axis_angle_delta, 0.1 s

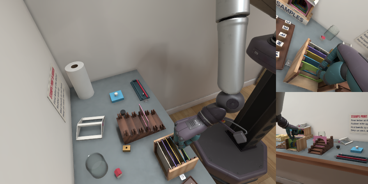R 568 181 93, 16 1 -99, 99 1 16, 0, tips 15 38 124, 17 51 125, 6 45 62, -10 43 56, -22 42 51. Base. Camera 752 406 628, -12 -72 -68, -97 23 -7

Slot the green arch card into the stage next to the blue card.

position: -0.6 -0.1 0.0; rotation: -0.49 0.50 0.71 0.1; thumb: 0.0 -0.3 0.0; index: -0.1 0.3 0.1; middle: 0.0 0.0 0.0; ring: 0.0 -0.1 0.0; little: 0.1 0.0 0.0
base: 0.0 0.0 0.0
